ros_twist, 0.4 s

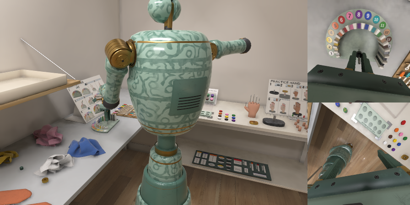R 319 -439 292, 0 0 -100, 0 -100 0, 110. L 487 179 55, 0 -1 -100, 67 -74 1, 16. Base. Camera -871 557 654, 83 -45 -32, -47 -88 2

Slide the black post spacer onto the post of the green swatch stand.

right_twist: {linear: {x: 0.000, y: 0.000, z: 0.000}, angular: {x: 0.00, y: 0.00, z: 0.00}}
right_gripper: {position: 0.110}
left_twist: {linear: {x: 0.000, y: -0.001, z: -0.063}, angular: {x: 0.00, y: 0.01, z: 0.00}}
left_gripper: {position: 0.029}
cmd_vel: {linear: {x: 0.000, y: 0.000}, angular: {z: 0.000}}
